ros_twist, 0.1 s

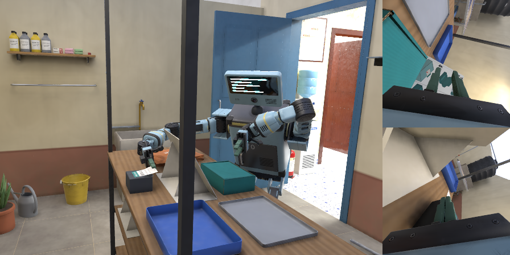R 715 -358 96, 61 76 -23, 29 6 96, 0. L 541 17 197, 95 1 -31, 31 0 95, 28. Base. Camera 1879 454 560, -87 -45 -18, -46 89 3

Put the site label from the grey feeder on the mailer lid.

right_twist: {linear: {x: 0.006, y: -0.002, z: 0.030}, angular: {x: 0.00, y: 0.00, z: 0.00}}
right_gripper: {position: 0.000}
left_twist: {linear: {x: 0.000, y: 0.000, z: 0.000}, angular: {x: 0.00, y: 0.00, z: 0.00}}
left_gripper: {position: 0.028}
cmd_vel: {linear: {x: 0.000, y: 0.000}, angular: {z: 0.00}}
